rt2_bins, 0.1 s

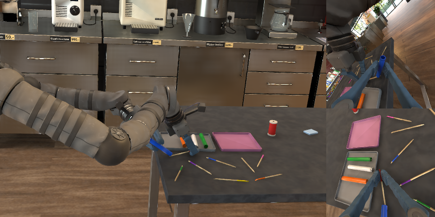R 722 -292 19, 56 0 -83, -28 -94 -19, 2. L 602 -241 47, 0 -96 -28, -57 23 -79, 14. Camera -271 -1370 699, 58 74 -35, 80 -60 7

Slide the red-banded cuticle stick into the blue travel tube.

0 129 128 129 128 128 128 255 127 129 133 128 128 128 255
